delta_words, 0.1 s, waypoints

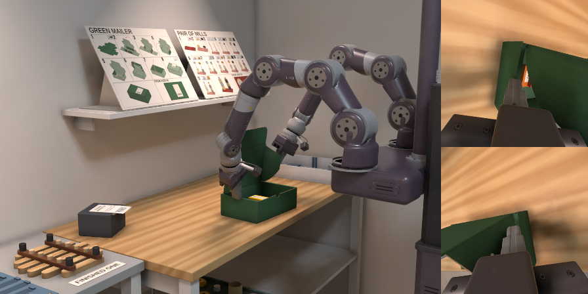R 193 442 2013, -50 87 -4, 60 37 70, 0. L 53 485 1789, 13 86 50, 57 -48 67, 0. Base. Camera 574, 0 18 98, 100 0 0

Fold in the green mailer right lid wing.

R left 20 near 30 tipaway 3 tipright 1 L right 1 down 10 tipnear 1 tipleft 1 B500501500
